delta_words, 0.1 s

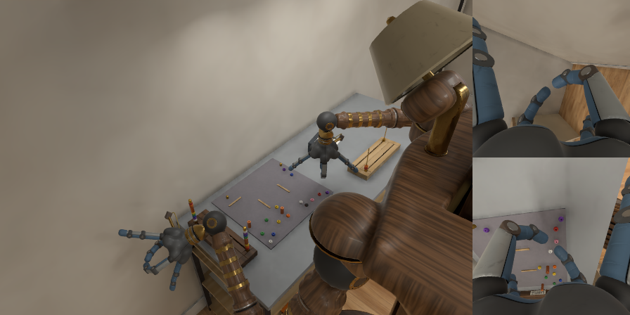R 299 1052 1134, 1 100 0, -16 0 -99, 23, tips 0 -22 163, 146 0 158, 0 21 163, -146 0 157. L -410 957 637, -89 36 -26, -16 28 95, 12, tips 0 16 163, 144 0 159, 0 -16 163, -143 0 160. Base. Camera 2023, -6 63 77, 100 10 0

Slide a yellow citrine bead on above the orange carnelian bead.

R left 46 down 16 near 20 cw 1 tipleft 1 open 1t500500500i500500500m500500500r500500500 L right 0 tipaway 0t500500500i502500498m500500499r496500496 B500500500
